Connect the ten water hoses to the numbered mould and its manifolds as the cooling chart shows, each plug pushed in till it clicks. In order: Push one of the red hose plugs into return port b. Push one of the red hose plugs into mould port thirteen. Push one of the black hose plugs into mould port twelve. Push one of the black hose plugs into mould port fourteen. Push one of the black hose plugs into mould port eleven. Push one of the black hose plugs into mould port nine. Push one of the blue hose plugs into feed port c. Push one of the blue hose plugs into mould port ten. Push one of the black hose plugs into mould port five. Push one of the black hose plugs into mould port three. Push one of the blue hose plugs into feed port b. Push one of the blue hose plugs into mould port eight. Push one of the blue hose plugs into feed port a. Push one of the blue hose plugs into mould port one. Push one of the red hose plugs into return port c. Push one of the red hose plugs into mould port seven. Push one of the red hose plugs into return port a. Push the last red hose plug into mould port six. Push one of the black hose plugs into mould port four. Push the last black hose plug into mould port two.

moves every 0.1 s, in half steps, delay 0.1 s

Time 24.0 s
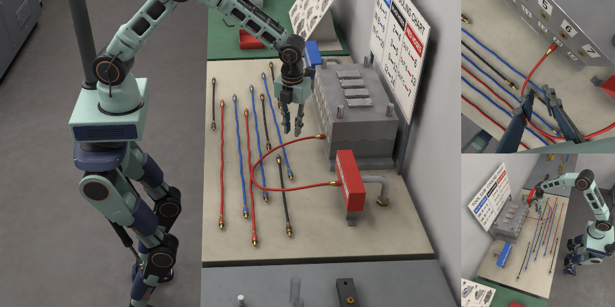C537 R537739596504600507591500459024e460624609

R454494473498438501500
R463494478499446502500
R472496483499460502500
R484498491499478502500
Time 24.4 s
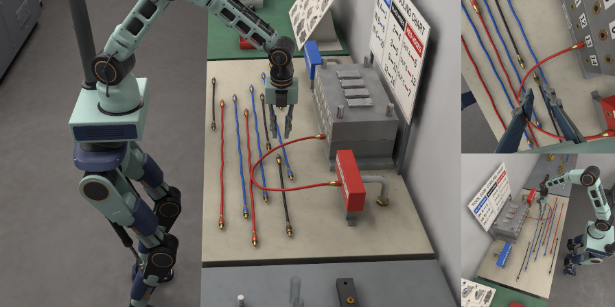C537 R528737591501600507600499498024e455621605

hold
R500500500
hold
hold
hold
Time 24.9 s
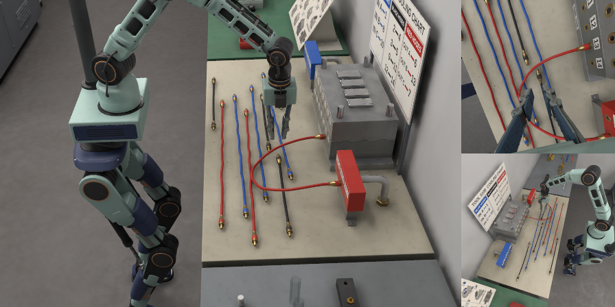C537 R527737590500600507600500501024e455621605

R505524504
R508550507499500502500
R510570507
R509576505e538534499
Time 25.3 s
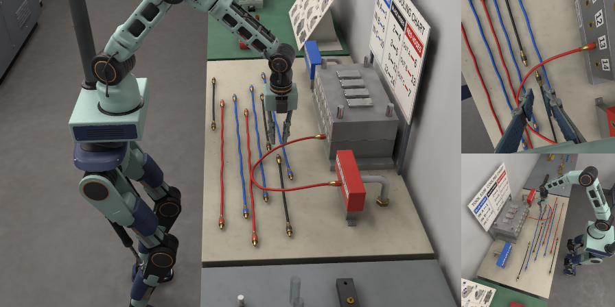C537 R529747591499600507600501501024e460626604

R504574501
R502568501
R500548500
R499528502
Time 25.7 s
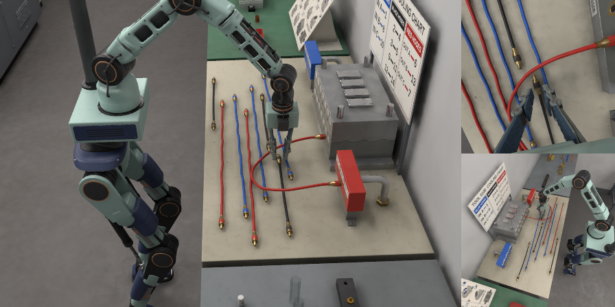C537 R530761592499600507600501501024e467632603

R496510501
R492502500
R490500499
R490500499
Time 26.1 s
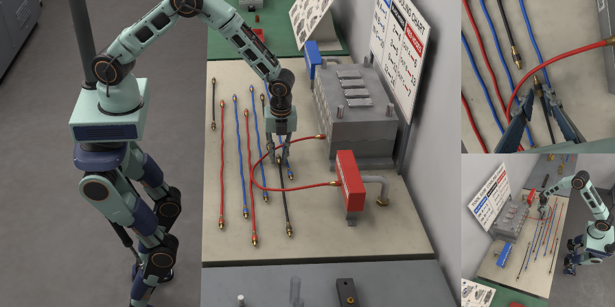C537 R528763592499600507600501501024e467632602

R494506494
R498510487
R500512485
R504508489
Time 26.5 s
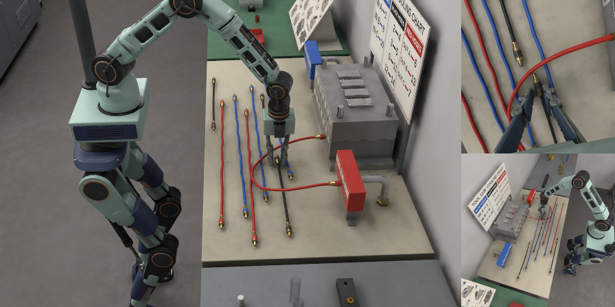C537 R527764590499600507600501501024e467633601

R502504494
hold
hold
hold
R503502497500496500500
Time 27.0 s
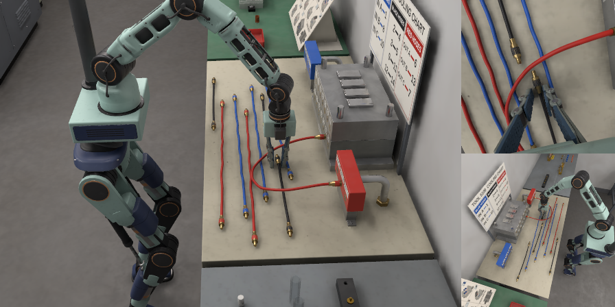C537 R528765589500600507600500501024e467634600

R506502495500494500500
R506502495
hold
hold
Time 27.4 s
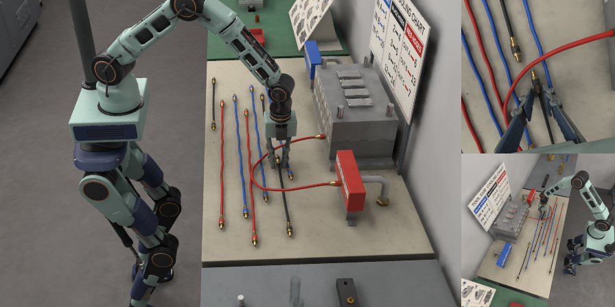C537 R528765588499600507600501504023e468634600

R502502499501500498490
R502502499501500498490
R502502499500500500490
R502500501500500500486
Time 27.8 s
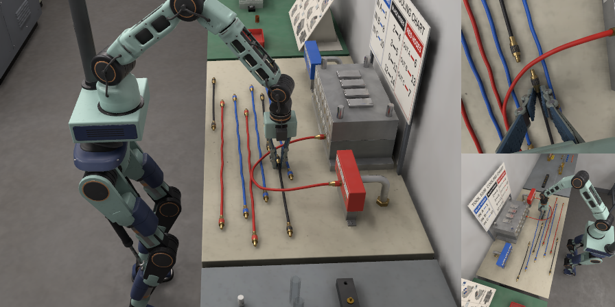C537 R529765588500600507600500504012e468634600

hold
hold
hold
hold
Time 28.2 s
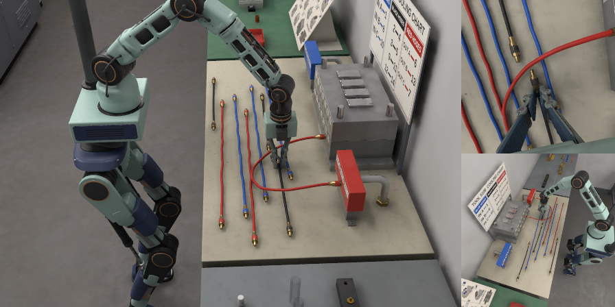C537 R529765588500600507600500504009e467634600

R500494500
R500470500
R498442506500502500500
R499418525500510500500
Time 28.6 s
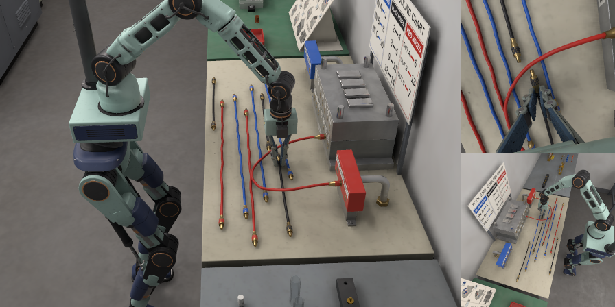C537 R529758588500600507600499503009e464630601

R500414548500518500500
R501434578500526500500
R500458601500536500500
R504476602501546502500
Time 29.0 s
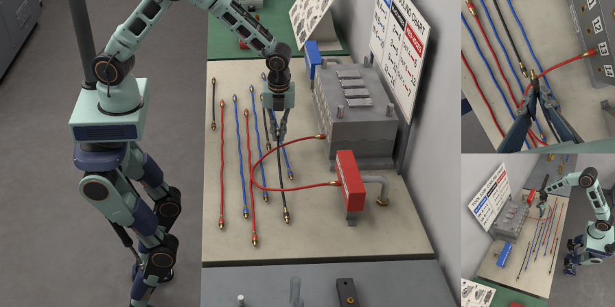C537 R528745601502600506599499487009e458623608

R509482586502554501500
R515492559502558501500
R519500533500558500500
R524508516501560498500
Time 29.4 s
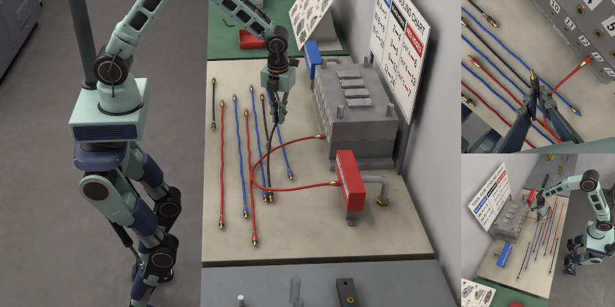C537 R530742618503600505585500448009e456620619

R524510510501560498500e515512532
R523508507501560498500
R523508507500560500500
R524508505500560500500
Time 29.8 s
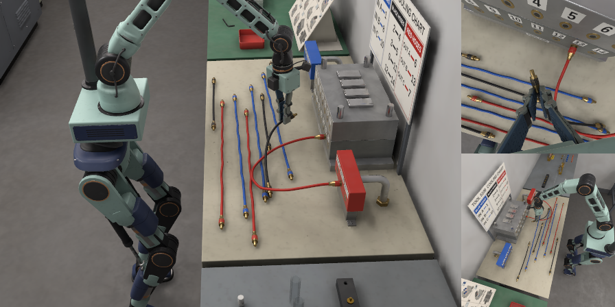C537 R536744620506600503548500412009e460624628

R527512506501560498500
R535522509501556498500
R543532509500550500500
R546538508498532499500
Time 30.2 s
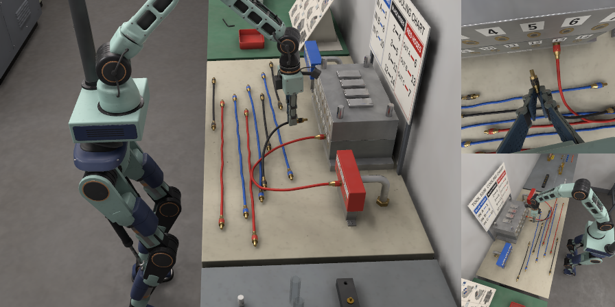C537 R544749622506600500507500400009e467630633

R537536507499512498500
R520520502501504498500
R506504500
hold
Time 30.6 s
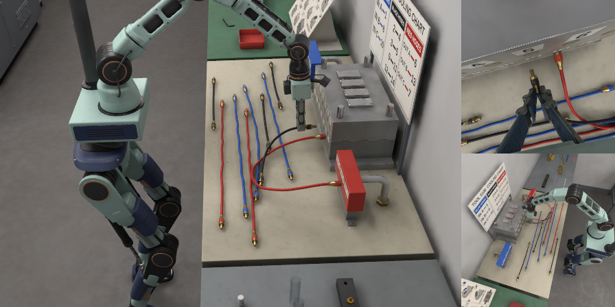C537 R549754623506600500501499400009e471636635

hold
R511500491
R520502481
R522502484
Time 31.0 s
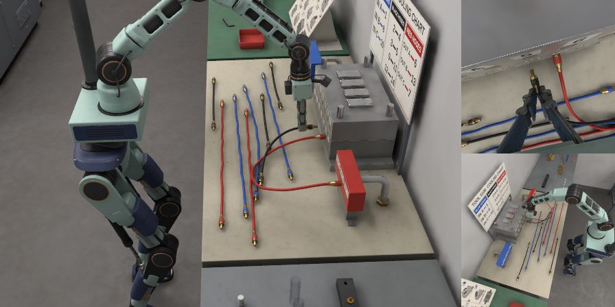C537 R551754621506600500501500400009e473637633

R519500493501500498500
R517500499
R517500499
R519498500
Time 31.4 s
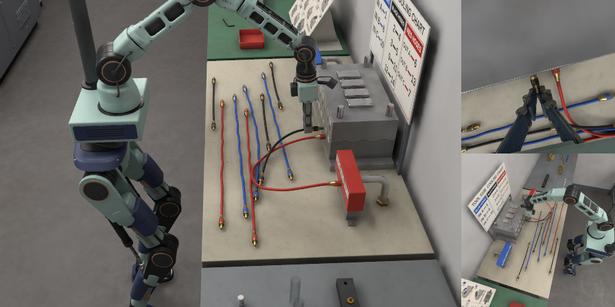C537 R555754620507600500501500400009e475639633

R521498500501500498500
R527496500499500496500
R529496501
R537494501500500494500
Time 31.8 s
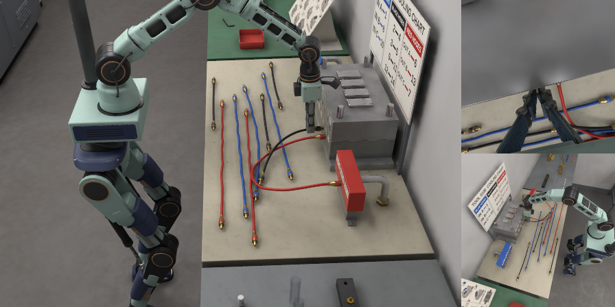C537 R557754620505600500501500400009e476642632

R540494500500500492500
R534494500
R529496501
R513498500499500491500
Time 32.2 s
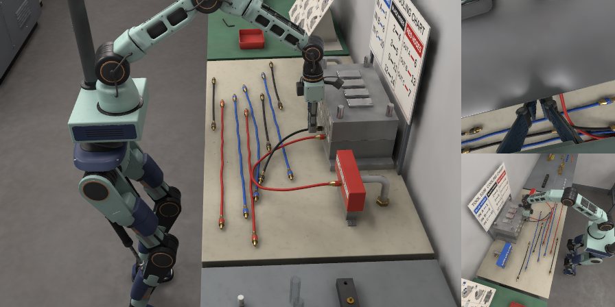C537 R558754620504600500502500400009e478645632

R498498501500500494500
R494498500
hold
hold
